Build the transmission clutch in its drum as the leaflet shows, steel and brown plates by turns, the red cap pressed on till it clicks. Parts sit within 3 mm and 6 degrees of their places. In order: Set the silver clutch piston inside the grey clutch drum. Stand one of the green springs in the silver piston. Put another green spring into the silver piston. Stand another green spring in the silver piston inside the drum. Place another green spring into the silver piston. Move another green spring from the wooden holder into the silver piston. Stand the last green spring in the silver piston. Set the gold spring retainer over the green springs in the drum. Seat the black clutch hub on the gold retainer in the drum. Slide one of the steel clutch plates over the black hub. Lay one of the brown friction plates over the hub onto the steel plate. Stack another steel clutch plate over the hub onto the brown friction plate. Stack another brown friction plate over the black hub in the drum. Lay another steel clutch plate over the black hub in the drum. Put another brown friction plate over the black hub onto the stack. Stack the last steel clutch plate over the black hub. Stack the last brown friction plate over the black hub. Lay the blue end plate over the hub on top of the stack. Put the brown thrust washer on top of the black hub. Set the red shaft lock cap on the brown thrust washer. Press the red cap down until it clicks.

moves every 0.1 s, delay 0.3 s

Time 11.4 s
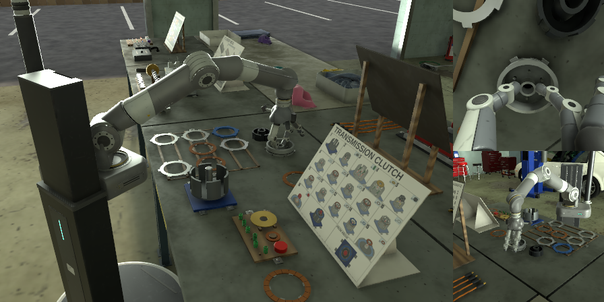C528 R561686623500600500568500573028t500472676i530624658m500523678r470624658e482592569

R488482484500497500500i500492506r500492506
R480480474500496500500i500492505r500492505
R474479467500495500500i500492505r500492505
R471481463500494500500i500492505r500492505
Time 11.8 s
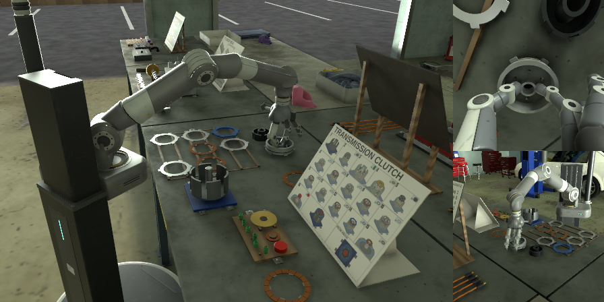C528 R559683621500600500567500574026t500474675i530613666m500523678r470614666e481590568

R470482461500494501500i500492505r500492505
R470482461500493501500e471472472
R471483461500493501500e469474474
R470483461499494501500e467475479
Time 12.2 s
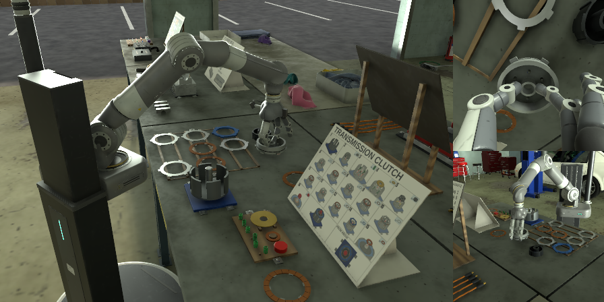C528 R547675606501600500561499580026t500474675i530604672m500523678r470604672e471575556

R470482461499494501500
R470482462500494501500
R471483461500494501500
R471483461499495501500
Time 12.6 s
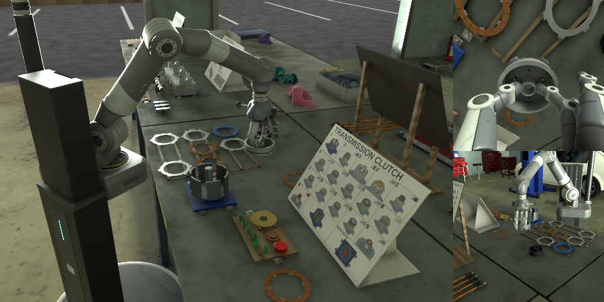C528 R532667587501600500551499586026t500474675i530599675m500523678r470599675e451559544

R471484462499495501500
R470484462500494501500
R470485460500494501500
R470487460500494501500
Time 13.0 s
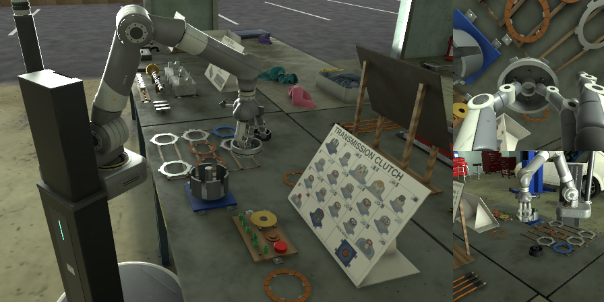C528 R520661572501600500544499590026t500474675i530599675m500523678r470599675e437552542

R470490460499493501500
R469492460499493501500
R469494460500493501500
R471497461500493501500
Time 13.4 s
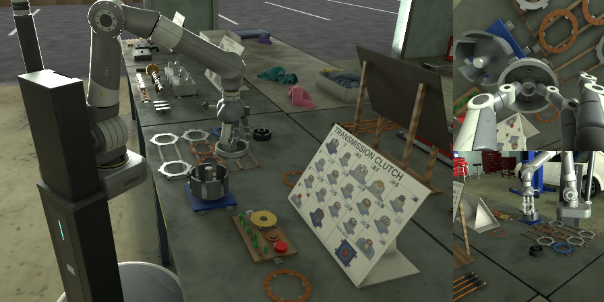C528 R506655555501600501535499594026t500474675i530599675m500523678r470599675e417546547

R477502469499495501500
R484505479499497501500
R492504489
hold
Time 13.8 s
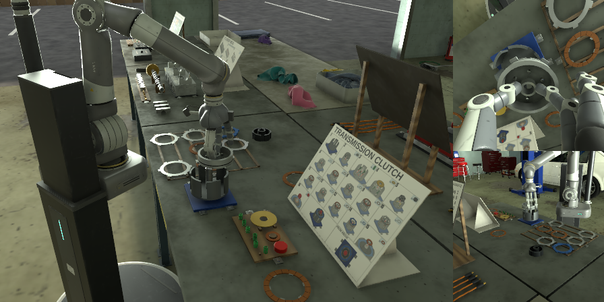C528 R491654537501600501525499597026t500474675i530599675m500523678r470599675e403545557

R500499500500500501500
hold
hold
R499499499501500500500
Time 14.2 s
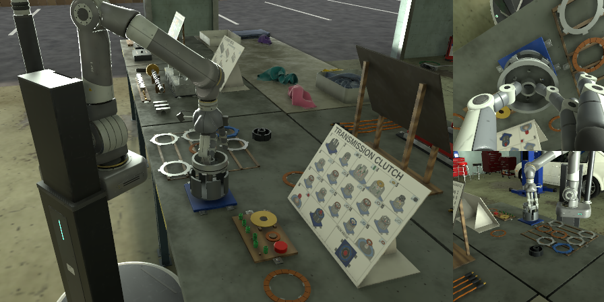C528 R489656535500600500523500597026t500474675i530599675m500523678r470599675e402545557

R498500499502501499500
hold
hold
R500500500
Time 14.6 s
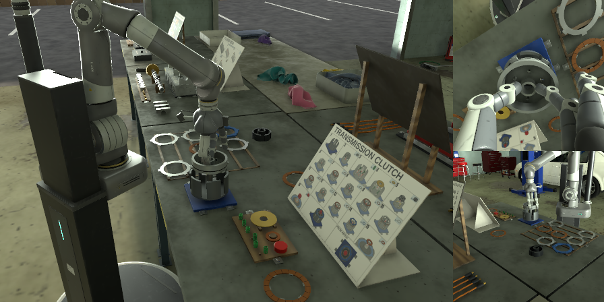C528 R489656534500600502523498597026t500474675i530599675m500523678r470599675e403545556

R500501499
R500504500
R500507500
R500508500
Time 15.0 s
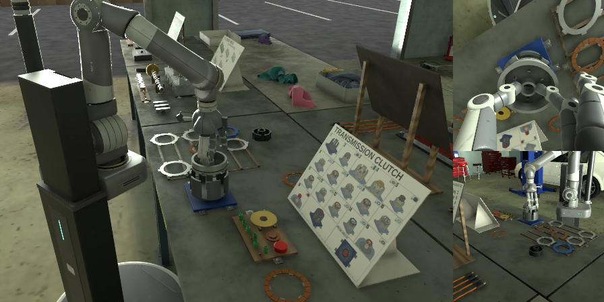C528 R489656534500600502524498597026t500474675i530599675m500523678r470599675e402545557

R500508500
R500509499
R500508499
R500504499
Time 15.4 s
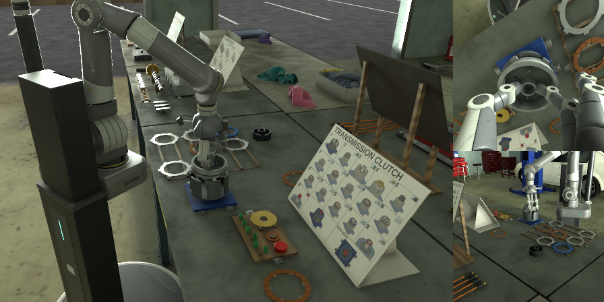C528 R489660534500600503524497597026t500474675i530599675m500523678r470599675e404545555

hold
hold
R501507499
R501515499
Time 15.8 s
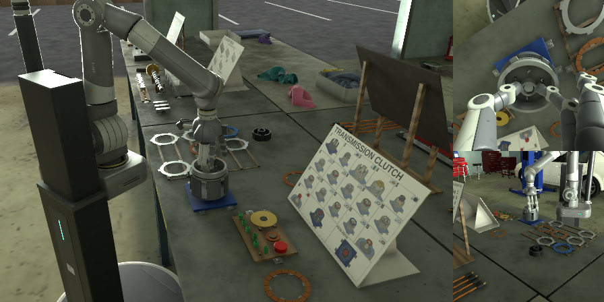C528 R488663535500600503524497597026t500475675i530599675m500524678r470599675e405545554

R501519499
R501519499
R501517499
R501516499
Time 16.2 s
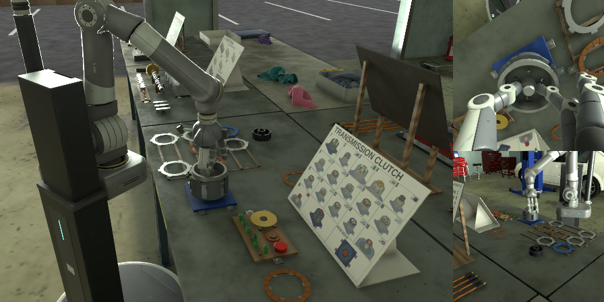C528 R488668535500600503524498597026t500475675i530599675m500524678r470599675e407545552

R501512499
R501506499
R501501499
hold
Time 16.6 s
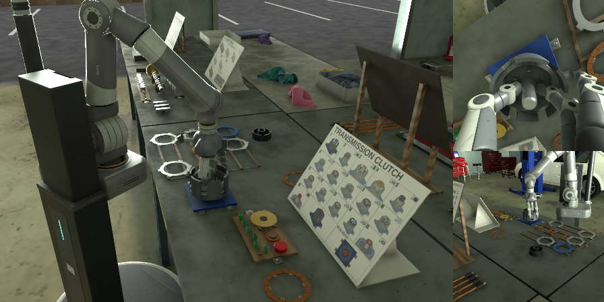C528 R488676535500600503524498597026t500475675i530599675m500524678r470599675e412546548

R501499499
hold
R501500499t500510497m500483494
Rt500503499m500494498
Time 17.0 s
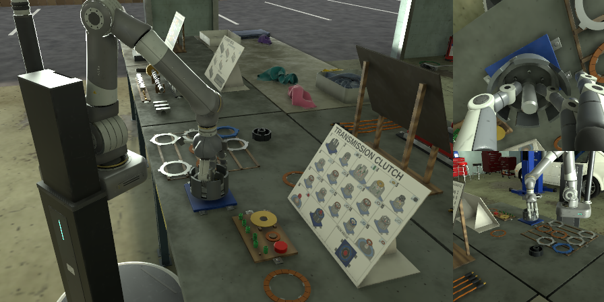C528 R488677535500600503524498597026t500475675i530599675m500524678r470599675e413546547

Rt500499500m500501500
Rt500498500m500502500
Rt500497500m500503500
Rt500496500m500503500
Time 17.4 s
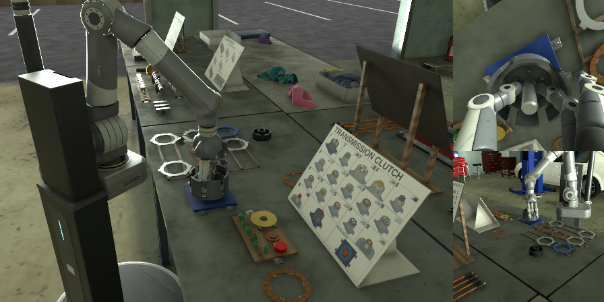C528 R489677534500600502524498597028t500474676i530599675m500525678r470599675e413546547

Rt500496500
Rt500496500
Rt500496500
Rt500496500
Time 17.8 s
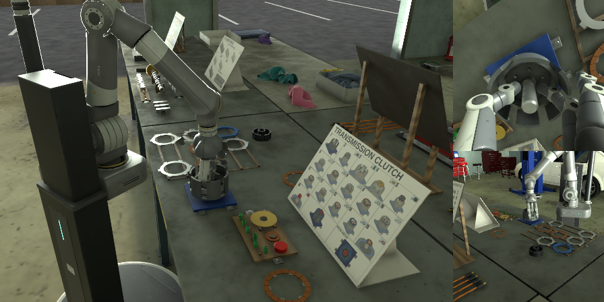C528 R489677534500600502524498597033t500472675i530599675m500528678r470599675e413546547

R500498499t500496500
R499489499
R499479499t500496501
R500473500t500499501i500509494r500509494
R500471500t500501501i500515491r500514491
R500475500i500519487r500516490
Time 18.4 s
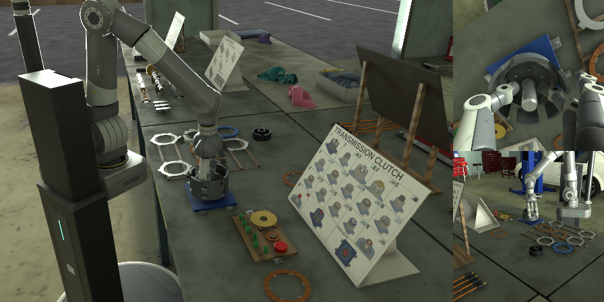C528 R489675534501600502524498597037t500469675i530599675m500529678r470599675e411546549

R500481500t500501500i500514490m500501500r500515489
R501490500i500505495r500511491
R500497500i500505496r500505496
Ri500506495r500505496
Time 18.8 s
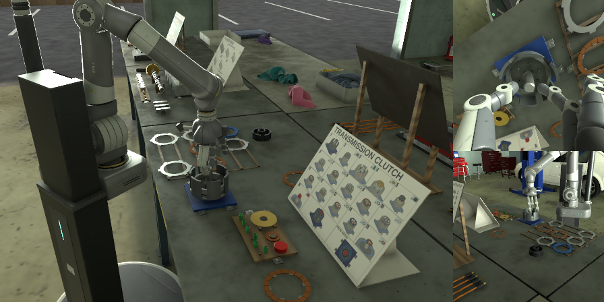C528 R489662534501600502524498597038t500468676i530616664m500529678r470616665e404545555

Rr500505496
R501499499500501501500t500505500m500495500r500503497
R504494494500503502500i500501499
R508490488501507502500t500505500m500495500
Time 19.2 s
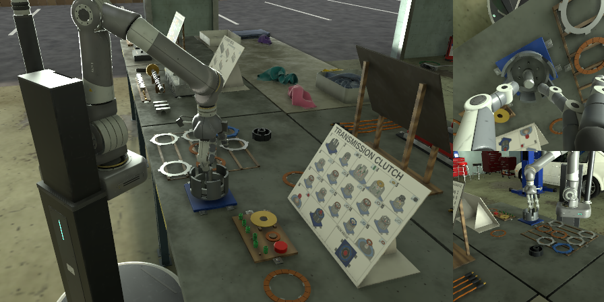C528 R489660534501600502524498597038t500468676i530622659m500530678r470622660e404545555

R514493479501512503500t500505500m500495500
R520499470501515505500t500504499i500501499m500495498r500499501
R522503467502516506500t500503500m500497500r500501500
R521504467502517505500t500504499i500501499m500495499r500499501
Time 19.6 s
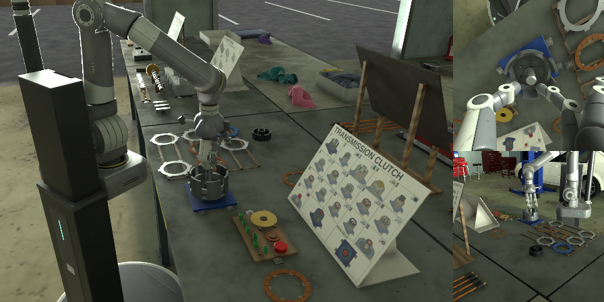C528 R490658532499600503529497596029t500473676i530623658m500525678r470624657e406545553

R520504468502517505500t500501500i500502498m500500501r500500499
R520504469502516505500
R521505468503516504500i500503497r500504497
R520504468503517504500r500503497
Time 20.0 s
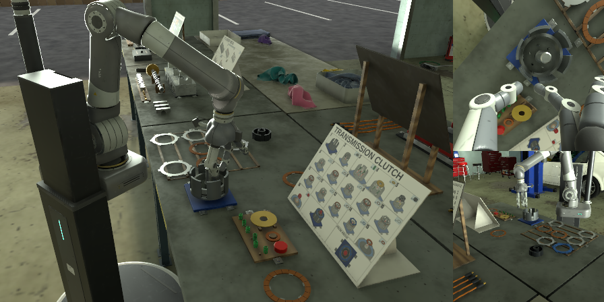C528 R499658518492599507552498585020t500477676i530623659m500520678r470625657e419547540

R520504468503517504500r500503497
R520504468504516503500
R519504468504516503500
R519504468504517503500
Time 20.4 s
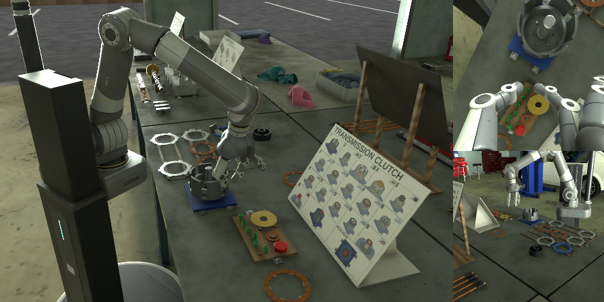C528 R507660503487598515573499569020t500477676i530622659m500521678r470623658e432553527

R520505468504517503500
R520505469504516502500i500504496
R515507476504512501500
R509509485503508501500e508515483
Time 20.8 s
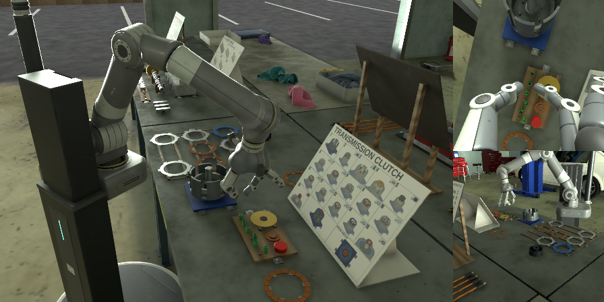C528 R516662489487596525588500548020t500477676i530622659m500521678r470624657e443562516

R504506493501504500500
hold
R500499501
hold
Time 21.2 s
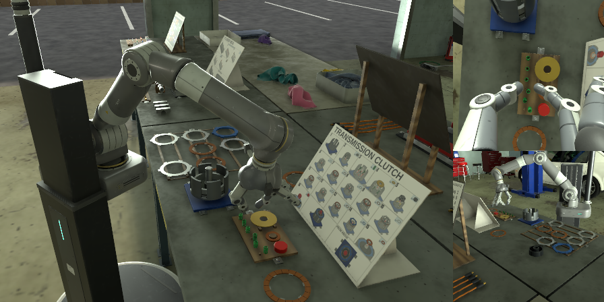C528 R522665478489594533595500530020t500477676i530622659m500521678r470624657e450572506

hold
hold
R497503508500496500500
R494507516500492500500
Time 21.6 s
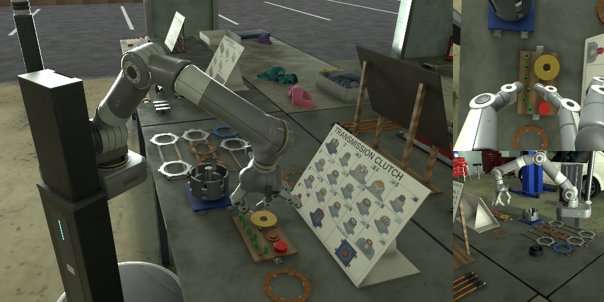C528 R523665478490594533596500529020t500477676i530622659m500521678r470624657e450572505

R492512524499488500500
R490517528500486500500
R489520529500485500500
R490520528500486500500
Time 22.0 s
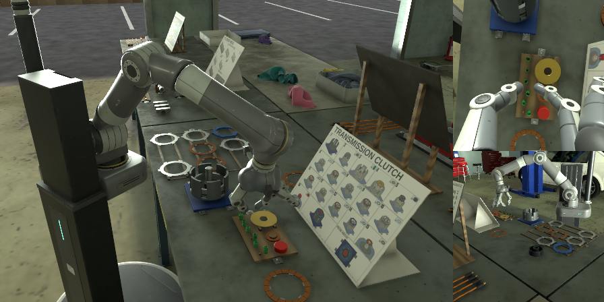C528 R521667481488594533594500535020t500477676i530622659m500521678r470624657e449571507

R492517522500489500500
R495514512500493500500
R498508505500497500500
hold
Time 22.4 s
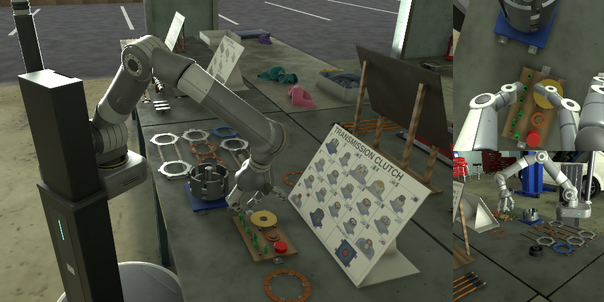C528 R517675494481594529584500554020t500477676i530622659m500521678r470624657e449568511

hold
hold
R499504501
R498507502
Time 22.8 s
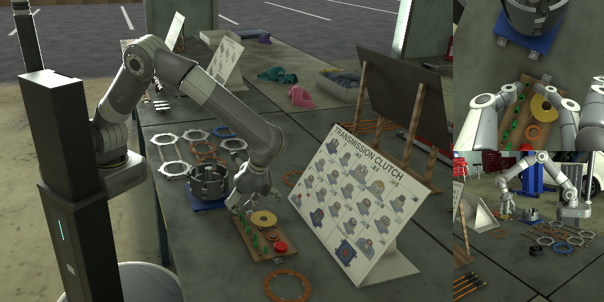C528 R516679497480594527580500560020t500477676i530622659m500521678r470624657e450568512

R499509502
R500508500
R500505500
hold
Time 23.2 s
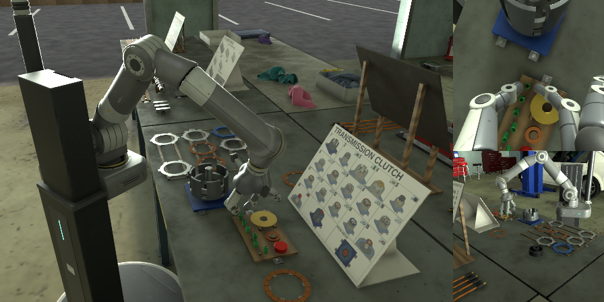C528 R516681497480594528580500560020t500477676i530622659m500521678r470624657e450568512

hold
Rt500503500i500503498m500495500
Rt500504500
R500500500t500504500m500494500
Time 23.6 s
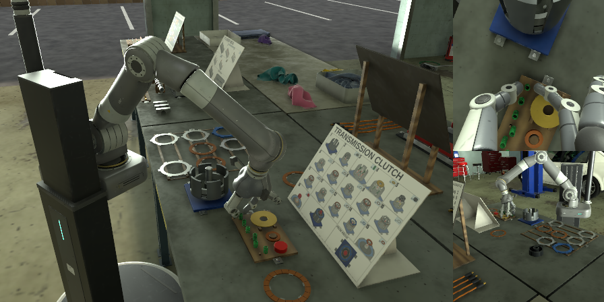C528 R516683498480594528580500560020t500477676i530622659m500521678r470624657e450569511

Rt500504501m500495500
Rt500504501
Rt500501500m500497499
R500499500t500504498i500497502m500493497r500498502
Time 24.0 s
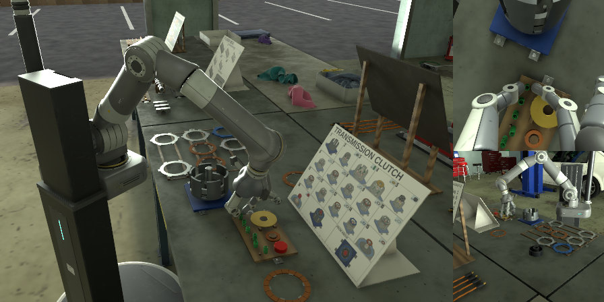C528 R516683498480594527580500560011t500481676i530624657m500515678r470624657e450569511

R500492500t500505498i500493506m500492497r500493506
R499485501t500503499i500492506m500495499
R496482504500498500500i500493505r500492506
R493481508500494500500t500499501i500506495m500505502r500506495
